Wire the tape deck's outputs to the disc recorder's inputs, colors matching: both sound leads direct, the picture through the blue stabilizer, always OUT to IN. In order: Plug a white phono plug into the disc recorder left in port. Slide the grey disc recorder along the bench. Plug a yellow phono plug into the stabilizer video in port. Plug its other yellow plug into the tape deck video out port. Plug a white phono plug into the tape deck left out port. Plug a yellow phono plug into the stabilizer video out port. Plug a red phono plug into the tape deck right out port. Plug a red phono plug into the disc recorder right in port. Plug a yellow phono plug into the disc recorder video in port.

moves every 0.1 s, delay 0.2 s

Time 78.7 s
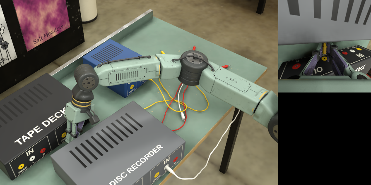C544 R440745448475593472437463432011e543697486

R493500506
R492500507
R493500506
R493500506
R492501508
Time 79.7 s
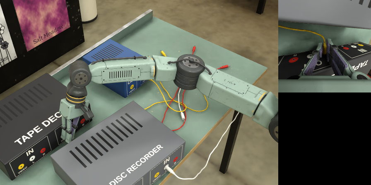C544 R435744452476593471437463432010e539698481

R498500502
R501500500
R502500499
hold
hold
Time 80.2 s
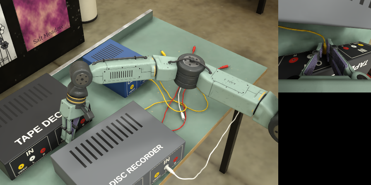C544 R436745452474593472437462432010e540698483

R502500500500500500529
hold
hold
hold
hold
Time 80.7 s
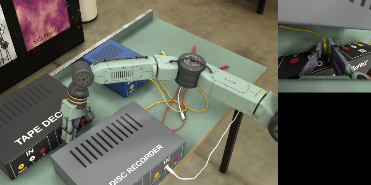C544 R436745452474593472437462432022e541698484

hold
hold
hold
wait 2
R503491501
R507482503
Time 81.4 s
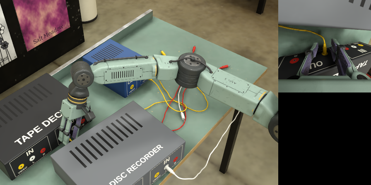C544 R436745452474593472437462432040e541698483

R511474504
R514470505501500501500e511481511
R516470506505498503500
R518472507509495506500
R518478506511492508500
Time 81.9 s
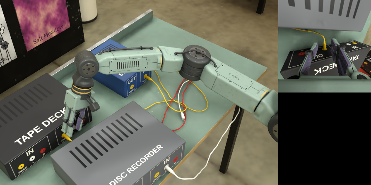C544 R442731454472593475439463430040e546690489

R517482506513491509500
R517485505513491508500
R518487505513490507500e522482512
R519489506514490507500
R520490505514490506500
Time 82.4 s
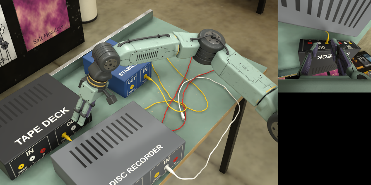C544 R452721457460591492457474414040e558680497

R521491505515490505500
R521493506515490505500e518498512
R524493506514489503500e518502513
R527494506513488501500e520499512
R528494506512486499500e518504512
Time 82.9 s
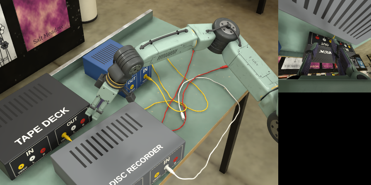C544 R464717460451587508476495403040e569676503

R530495507511485497500e518508513
R531497508509485496500
R532498508509485496500
R532498507510484496500
R531498507510484495500
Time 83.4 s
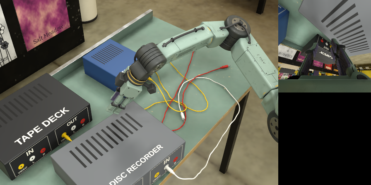C544 R480714464452587512504515401040e581678510

R531499507510485495500e525496507
R531500507509485496500e526496506
R531501507509485496500
R531502507510485495500
R531504507510484495500
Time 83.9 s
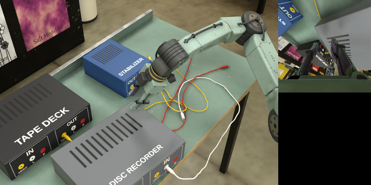C544 R497714467454588514533532411040e595677514

R531504507509484495500
R531506507509485495500
R530508507509485495500e525504503
R529510507509485493500e524502502
R528511506508486492500
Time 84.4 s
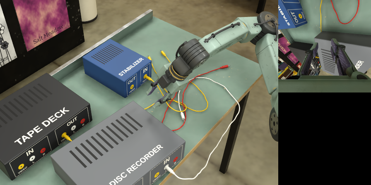C544 R514717471457588517560542432040e610679517

R525512505506487490500
R523513505505487488500
R523516505504486487500
R523518505504485489500e514500499
R523520505505485491500e520500500
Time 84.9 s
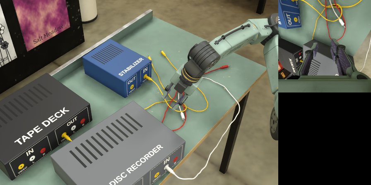C544 R528724474469593517582536455040e617682518

R523521505505485493500e519506500
R524523505505487496500
R524523505504490498500
R517517504502494499500
R509510502
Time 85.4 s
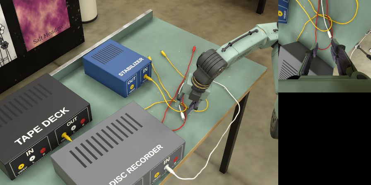C544 R541735476474595519594529481040e630687518

R504504501
hold
R500500500
hold
hold
hold
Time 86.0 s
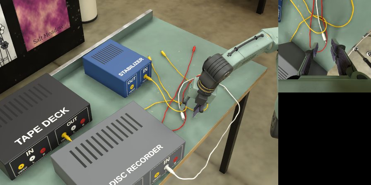C544 R543738477474595519594529483040e633690517

hold
R499500501500498498484
R498499502499496496500
R496499502498493493500
R495498503497490491500
R494498504496488490500
R493498504495487490500
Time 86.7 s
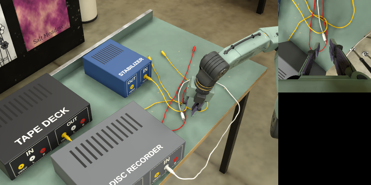C544 R542738478480597515597521490024e628689518

R493499504494487490500
R494502504494488490500e484501502
R495511503496490492500
R497519502498493495500
R498525501499496498500
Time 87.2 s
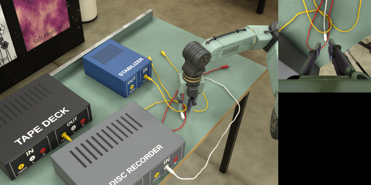C544 R539738480497600502599503512024e620691520

R499526502
R499521507500500500500
R498514513e504506500
R498507513e505502500
R498503510e504500500
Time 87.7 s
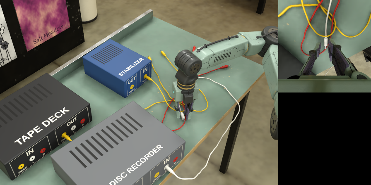C544 R538750482500600500599500517024e619698520

R499501505
hold
hold
hold
hold
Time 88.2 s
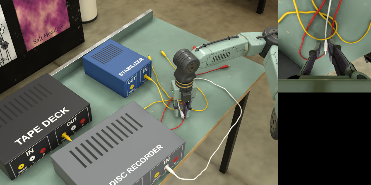C544 R537751486500600500599500516024e620698520

hold
hold
R500500503
R499499505
R499500505
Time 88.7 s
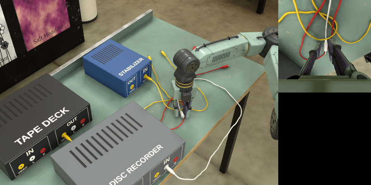C544 R537751486500600500599500516024e621698520

R499501503
R500501502
hold
hold
hold
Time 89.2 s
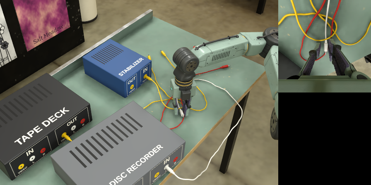C544 R537751488500600500599500516024e621698520

hold
R500500500500500500476
hold
hold
hold
hold
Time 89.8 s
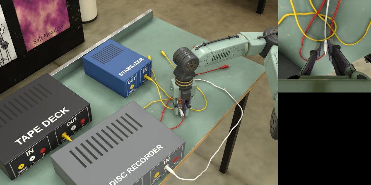C544 R537751488500600500599500516014e621698520

hold
hold
hold
hold
hold
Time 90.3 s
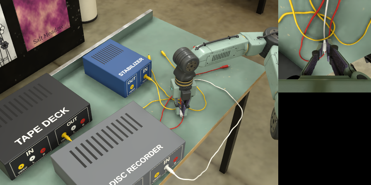C544 R537751488500600500599500516011e621698520

R498495499
R495490496
R488492491
R481497488
R480503487
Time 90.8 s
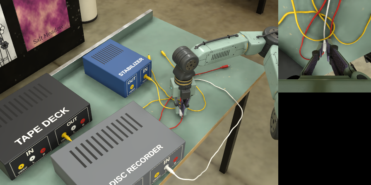C544 R536749487500600500599500516011e618697520

R485506490
R492507494e492500500
R497506498
R500504500
hold
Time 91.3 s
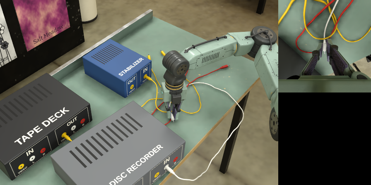C544 R528751482501600500599499516011e609696520

hold
hold
hold
R499502499499500501513
hold
R500502500500500500500
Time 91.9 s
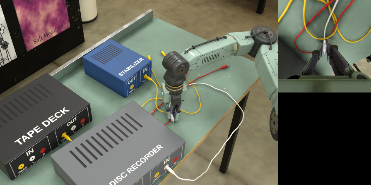C544 R528751482500600500599500516011e609697520

hold
hold
hold
R500501501
R499502505
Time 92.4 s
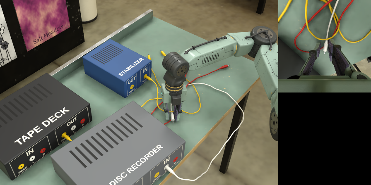C544 R528751482500600500599500516024e609697520

R498503507
R499503505
hold
hold
hold
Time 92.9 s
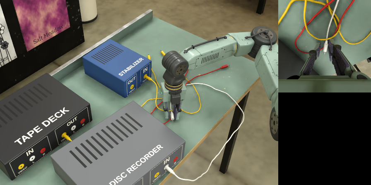C544 R528751483500600500599500516024e610697520

hold
R500500501
R500498500
R500498501500502500500
R501499503500504500500
R501500504500505500500
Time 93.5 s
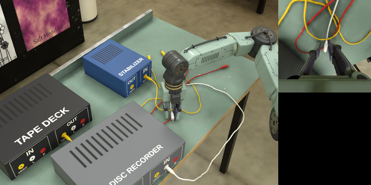C544 R528751484500600500599500515024e610697521

R501500504500506500500
R501500505500506500500
R501500505500505500500
hold
R500500501500501500500
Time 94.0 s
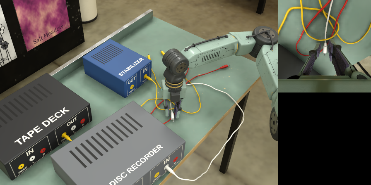C544 R528751486500600500600500505024e611697521

R500500500
hold
hold
R500500499500500500476
hold
R500500499
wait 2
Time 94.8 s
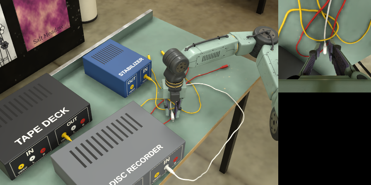C544 R529751486500600500600500504017e611697521

hold
hold
R500491500
R499481500500502501500e500487498
R494474502501507503500
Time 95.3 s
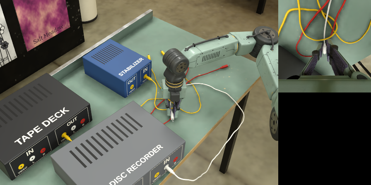C544 R529750486500600500600500504011e611696520

R489473505501513505500
R486477506501516506500
R486482505502517507500
R486485505502517508500
R486487506501516509500e503491498
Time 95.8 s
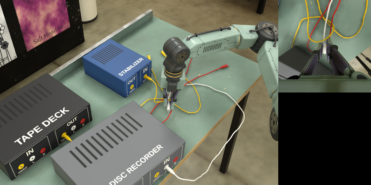C544 R524738488493600502598507484011e611689519

R485489507501516509500
R483491507501516510500
R482493507501516511500
R483495508501516510500
R483497508501515510500
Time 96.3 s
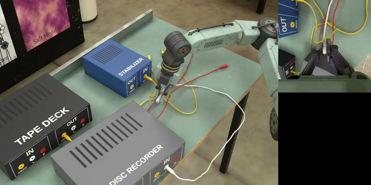C544 R515731491478597509586524456011e612687519

R482498509501515510500e500498500
R481499509500516511500e497498499
R481499509500516510500
R481501508499516509500
R481501508497516509500
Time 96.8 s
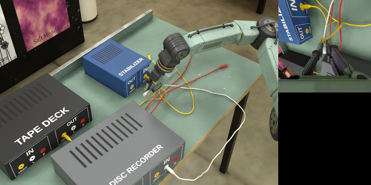C544 R506730496464592519563539433011e610686519

R480501507495516508500
R479502504494516508500
R478503501493516506500e483504499
R478502498491516505500e481502498
R480501495490515504500
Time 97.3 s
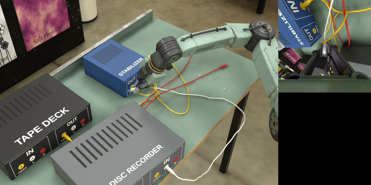C544 R495731499458587524534540415011e602689519

R482501493489514503500
R483501491488513501500
R485501489487513500500
R486502487487513500500
R487501487487513499500
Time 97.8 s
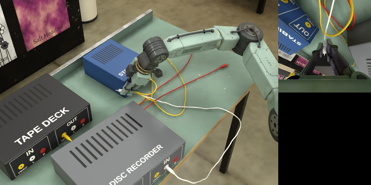C544 R484732496460590517507521403011e591692517

R488501486486512498500
R489501487486512498500e484504495
R489501486486512497500e486503495
R489500486486512497500
R489501486486512496500
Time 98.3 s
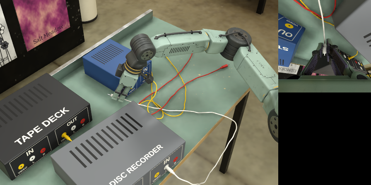C544 R477733489465594502484496401011e582695515

R489501486486512496500
R489501485487512496500
R489502486488512496500
R488502486488513495500
R487503485488514495500e484503492
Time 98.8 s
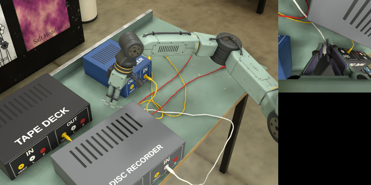C544 R471733481470594486461474412011e574698511

R485504482489514495500e484502491
R483506480491513495500e481504489
R479510477494508497500e477504486
R475512475497504499500e477503484
R475512474
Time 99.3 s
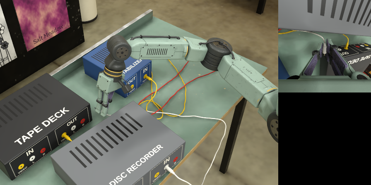C544 R463735472475593474438463430011e563700506

R478512476
R480513479
R483512482
R488509486
R492505492
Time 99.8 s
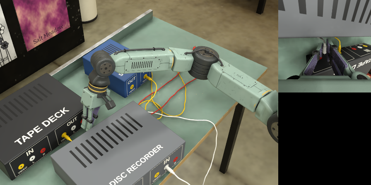C544 R451742459475593473437463432011e552703496

R496502496
hold
hold
hold
hold
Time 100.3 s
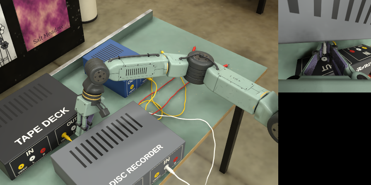C544 R448744456474593473437462432011e550704495

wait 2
R497499504
R493499507
R492499507
R492500506e495495495
R492500507
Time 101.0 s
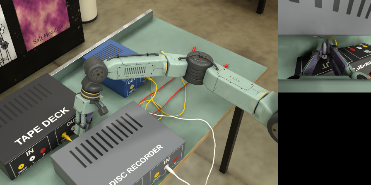C544 R446744458475593472437462432011e548704493

R491501508
R492501507
R491501508
R492500508
hold
